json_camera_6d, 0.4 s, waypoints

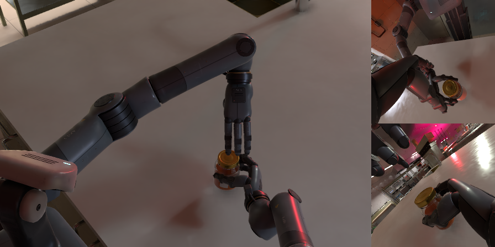R 114 122 1423, -75 -23 62, 62 -57 54, 62, tips 18 9 124, 27 87 125, 6 87 125, -16 86 121. L 122 26 1331, 6 72 69, 4 -69 72, 96, tips 17 13 122, 29 -106 123, 6 -107 125, -18 -107 121. Camera 1153, -5 -73 -68
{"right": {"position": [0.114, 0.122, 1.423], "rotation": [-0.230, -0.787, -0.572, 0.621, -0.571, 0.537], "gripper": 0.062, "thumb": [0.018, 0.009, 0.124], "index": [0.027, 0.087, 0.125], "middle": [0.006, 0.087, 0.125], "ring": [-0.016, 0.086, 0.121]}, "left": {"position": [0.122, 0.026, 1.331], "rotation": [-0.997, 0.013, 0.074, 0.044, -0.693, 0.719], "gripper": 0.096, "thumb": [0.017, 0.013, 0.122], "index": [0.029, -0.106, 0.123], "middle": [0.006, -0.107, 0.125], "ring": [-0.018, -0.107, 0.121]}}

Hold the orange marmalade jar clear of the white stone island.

{"right": {"position": [0.115, 0.135, 1.435], "rotation": [-0.299, -0.792, -0.533, 0.618, -0.586, 0.524], "gripper": 0.047, "thumb": [0.021, 0.041, 0.118], "index": [0.026, 0.068, 0.124], "middle": [0.006, 0.078, 0.123], "ring": [-0.016, 0.083, 0.121]}, "left": {"position": [0.121, 0.026, 1.331], "rotation": [-0.997, 0.014, 0.074, 0.044, -0.693, 0.719], "gripper": 0.096, "thumb": [0.017, 0.013, 0.122], "index": [0.029, -0.106, 0.123], "middle": [0.006, -0.107, 0.125], "ring": [-0.018, -0.107, 0.121]}}
